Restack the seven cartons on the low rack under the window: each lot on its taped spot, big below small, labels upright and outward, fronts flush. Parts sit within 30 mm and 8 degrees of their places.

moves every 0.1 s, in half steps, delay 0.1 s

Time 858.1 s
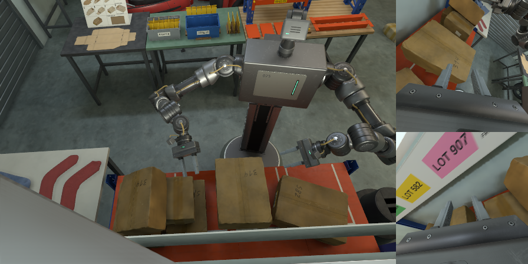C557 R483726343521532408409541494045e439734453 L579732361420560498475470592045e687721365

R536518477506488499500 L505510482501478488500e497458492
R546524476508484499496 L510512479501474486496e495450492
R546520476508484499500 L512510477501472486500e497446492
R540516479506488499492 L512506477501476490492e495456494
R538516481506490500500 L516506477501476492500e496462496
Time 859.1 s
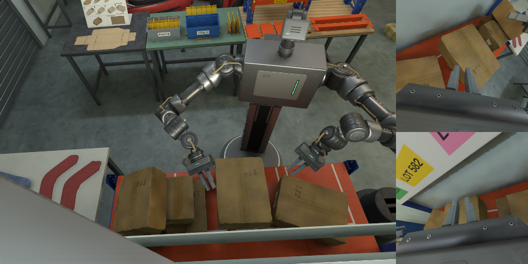C557 R503735332541543420412543479015e448737433 L585735349439572467434477572014e686697362

R538516483508486505500 L539490461492468495500e505440508
R544518482509484509495 L550484452490460497495e507430513
R542518481507484509500 L552482452490460499500e505426516
R533512485505488506500 L543482459490468499500e501436514
R521510492504492504500 L526490476494480500500e497460508
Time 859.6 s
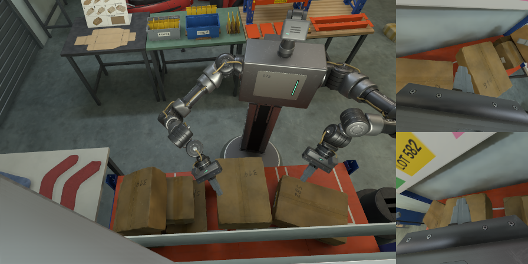C557 R513739327548550428413540470000e453735423 L596732338454570446415483550000e687682365

L511494491e498480504
hold
L500500500
hold
B499500499
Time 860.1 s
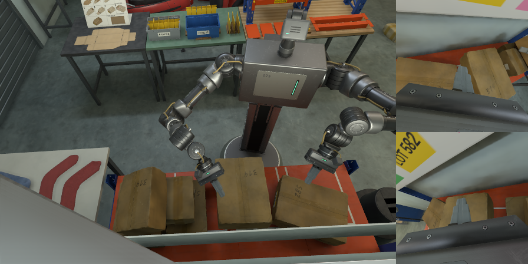C557 R514740326549552430414539468000e455735421 L598731336457569442412484546000e687677366

B493500490
B483500475
R498496506 L498498506 B471501457
R495494512 L495494512 B461502443
R493494513 B454503433
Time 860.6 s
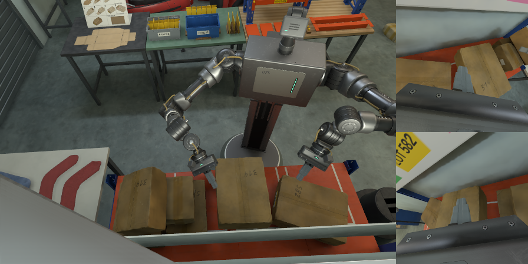C557 R501740345541552425411539478000e452735446 L585732345451570448418483555000e677677367

L497496510 B450503428
R502498502500502500500 L500498502 B449503428
B452503431
B457503438
L502502496 B465502449
